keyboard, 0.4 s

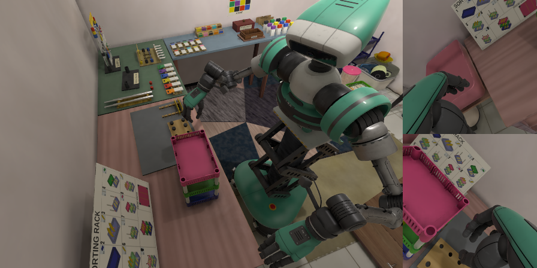R -58 639 649, -5 100 -4, -85 -7 -52, 20, tips 15 30 124, 23 65 125, 6 64 125, -10 40 66, -21 39 59. L 203 671 147, 0 100 1, 94 0 34, 96, tips 15 12 123, 21 -106 124, 4 -106 125, -13 -107 122, -28 -104 102. Base. Camera 907, -3 76 65, 100 4 0

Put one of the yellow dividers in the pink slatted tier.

R> a37 f41 w81 e2
